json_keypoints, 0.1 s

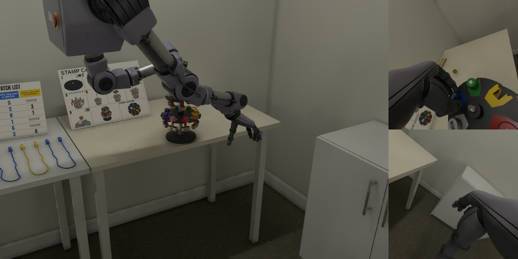R 604 16 890, 0 0 -100, 100 0 0, 96, tips 15 -12 123, 26 105 124, 5 106 125, -16 106 122, -40 102 103. L 499 371 1024, -1 3 -100, -77 -64 -1, 17, tips 15 -29 124, 22 -60 125, 5 -63 125, -12 -41 58, -28 -39 53. Base. Camera -311 -1206 1608, 45 80 -41, 87 -49 1
{"right": {"points": [603.8, 16.1, 1010.3, 545.7, 16.0, 890.4, 661.7, 16.0, 890.3], "thumb": [15.0, -12.1, 123.1], "index": [25.9, 105.4, 124.4], "middle": [5.0, 106.3, 125.3], "ring": [-16.1, 106.2, 121.7], "little": [-39.7, 102.0, 103.2]}, "left": {"points": [500.6, 367.6, 1143.8, 484.6, 358.7, 1023.7, 513.4, 382.8, 1024.0], "thumb": [15.1, -28.8, 124.5], "index": [21.6, -60.1, 125.2], "middle": [5.0, -62.5, 125.0], "ring": [-11.6, -41.4, 58.5], "little": [-27.6, -39.4, 52.9]}, "base": [0.0, 0.0, 0.000]}

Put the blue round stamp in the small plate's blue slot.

{"right": {"points": [603.9, 16.5, 1010.4, 545.9, 16.5, 890.4, 661.9, 16.5, 890.4]}, "left": {"points": [501.3, 367.8, 1139.9, 491.0, 363.7, 1019.9, 508.2, 378.1, 1020.1], "thumb": [15.1, -30.8, 124.5], "index": [21.6, -59.1, 125.2], "middle": [5.0, -61.5, 125.0], "ring": [-11.7, -41.4, 58.6], "little": [-27.6, -39.4, 53.0]}, "base": [-0.2, 0.0, 0.000]}
